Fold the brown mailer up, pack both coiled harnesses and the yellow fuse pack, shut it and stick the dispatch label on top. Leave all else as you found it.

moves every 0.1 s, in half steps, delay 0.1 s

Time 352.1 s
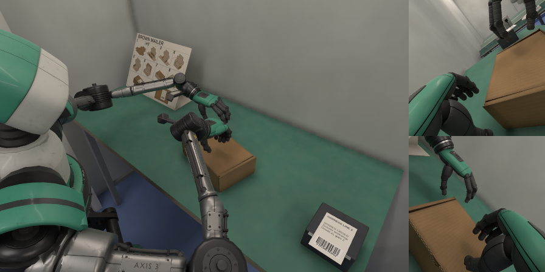C539 R498637403514597519553476581036t515521625i521574626m504571625r488570622l473573609e494614293 L501648451537589474426545551070t515496625i520411626m504411625r487410622l473410609e386622460

R566492419520522484500t500499500i500499500m500499500l500499500e481502405 L482462502507496513500
R560496418520522480500t499500500i500498500m500499500l500499500 L482466500507494513500
R554500420519522478500t500510498i500492499m500498499 L482472498507494513500
R547504423519520478500t500503500i500497500m500498500 L482480500506496515500
R545510427519520476500t500505499i500498499 L482484500504496515500
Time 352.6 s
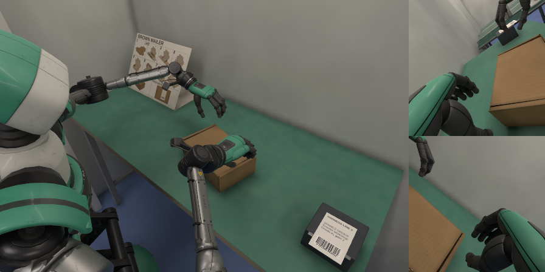C539 R514635384533589531561455565028t515525624i521568625m504568625r488568622l472570609e489615267 L497640451529594481420535549070t515496625i520411626m504411625r487410622l473410609e383615463

R545514429519518476500t500497501i500502501 L482488498504494515500
R545514429519518474500 L482490498506494515500
R543514423519518474500t500498501e457490441 L484490498506496515500t500497500i501504500m500504500r500503500l500504500
R536512416519518474500e456480443 L484492496504496515500t500492500i501509500m500510500r500509500l500509500
R533512409519516474500 L484494496504496515500t500490500i500511500m500512500r500511500l500510500
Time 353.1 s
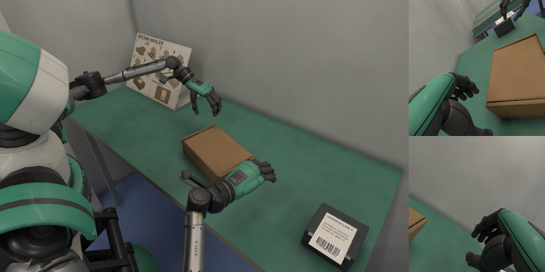C539 R528637363559571539557429542026t515526624i521568626m504567625r488568622l472570609e478615249 L491637451515598487414520547066t515494625i521413626m504413625r487412622l473413610e382610464

R533514405517514476500 L484494498504496515500t500490500i500512500m500512500r500511500l499506499
R536516403515510478500 L484494498504496515500t500490500i500512500m500512500r500512500l499507499
R534518401513506479500 L484496498504496515500t500490500i500512500m500512500r500513499l500510500
R532520401512502481500 L484496498504494515500t500490500i500513500m500512500r500513499l500511500
R530520401510500483500 L484494498506494515500t500489500i500506500r500511500l500512500
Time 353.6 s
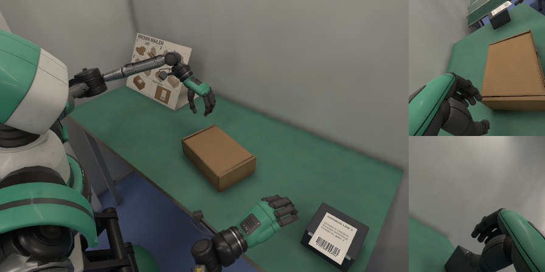C539 R537640337575551542544414525026t515526625i521568626m504567625r488568622l472570609e466606236 L486636450503600491410506544031t515479625i521432626m504432625r487431622l472428609e383608464

R528520399510498485500 L484492498506496515500t500488500i500506500m500505500r500505500l500505500
R528518399510498485500 L484494496504496517500t500497499i500503499m500501499r500504500l500505500
R524516416508498487500 L486496496503496512500t501492497i500508498m500504499
R513510455 L492498499503498506500t500499500i500501500m499500500
L498498500502500502500t500492498i500503499m500501500
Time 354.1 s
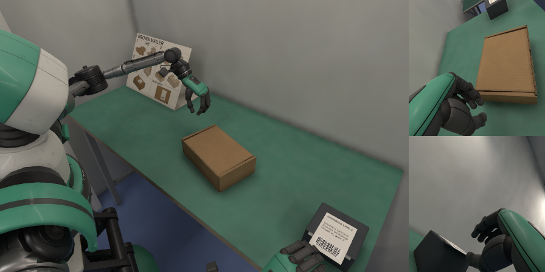C539 R545645313580538547532407519026t515526625i521568626m504567625r488568622l472570609e461598232 L482634450491599495408494540010t516466623i521443624m504440625r487440622l472438609e384605465

R500500500 Lt501487496i499505498m500502499e502492500
Lt502482494i499508497m501504498
Lt501489496i500505498m500503499
Lt499510504i501495502m500498502
Lt499511504m500498502
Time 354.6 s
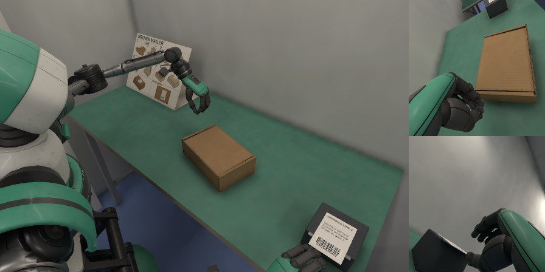C539 R545645313580538547532407519026t515526625i521568626m504567625r488568622l472570609e461598231 L482634450490599495408493540000t516455621i521445624m504443623r487440621l472438609e384604465

R500498500 Lm500498501
hold
R502498498 L500500498
hold
hold
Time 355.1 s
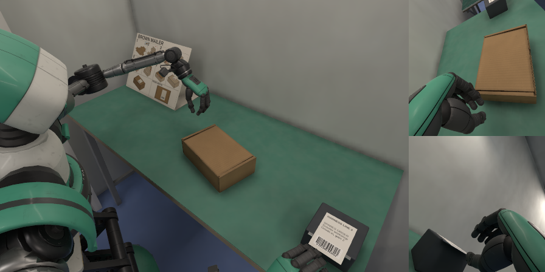C539 R545645313580538546533407519026t515526625i521568626m504567625r488568622l472570609e461598231 L482634450490599495408493540010t515465624i521441625m504441625r487440621l472438609e384604465

hold
R528510519
R554522535500502500500
R555522533
R538514521
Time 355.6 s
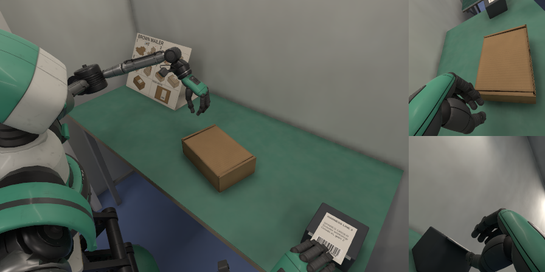C539 R551647317580538546533407519026t515526625i521568626m504567625r488568622l472570609e463604234 L482634450490599495408493540010t515465624i521441625m504441625r487440621l472438609e384604465

R525510513
R519508510
R513504508
hold
hold
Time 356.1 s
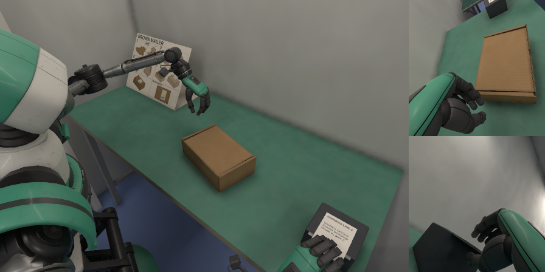C539 R558650321581538546533407519026t515526625i521568626m504567625r488568622l472570609e467610238 L482634450490599495409493540010t515465624i521441625m504441625r487440621l472438609e384604465

Rt500504500i500496500m500497500r500496500l500497500
Rt500506500i500493500m500495500r500494500l500495500
Rt500506500m500495500r500494500l500495500
Rt500505500i500493500m500495500r500494500l500495500
Rt500505500i500493500m500495500r500494500l500495500
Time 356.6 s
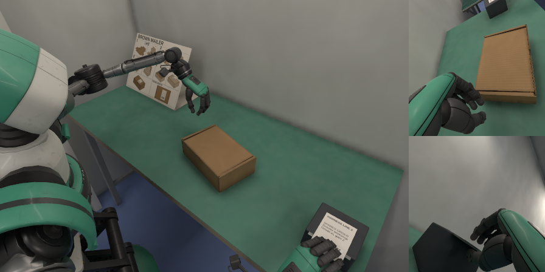C539 R558650321581538546533407519015t515532625i521561626m504562625r488562622l472565609e467610238 L482634450490599495409493540010t515465624i521441625m504441625r487440621l472438609e384604465

Rt500505500i500493500m500495500r500494500l500495500
Rt500505500i500493499m500495500r500494499l500495500
Rt500505500i500494499m500495500r500494499l500495500
R500498500t500505500m500495500l500495500
R500488500t500502500i500498500m500497500r500497500l500494500
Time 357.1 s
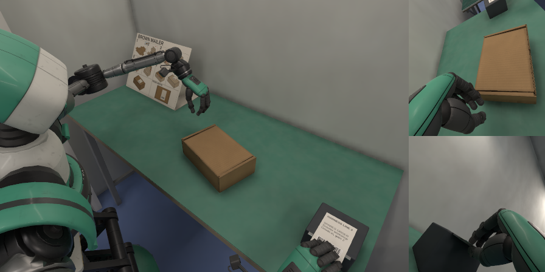C539 R558650321581538546533407519001t515538625i521553626m504555625r488552621l472557609e467610238 L482634450490599495409493540010t515465624i521441625m504441625r487440621l472438609e384604465

R500478500t501509497i499494498m500499499r500496500l500494500
R502470502t502517493i499491496m500498498r500499499
R504464504t502522490i499488494m500496497r501497499
R507462509t502520491r501497499l501499500
R511462511i499486495m501495498r500498499l501498500
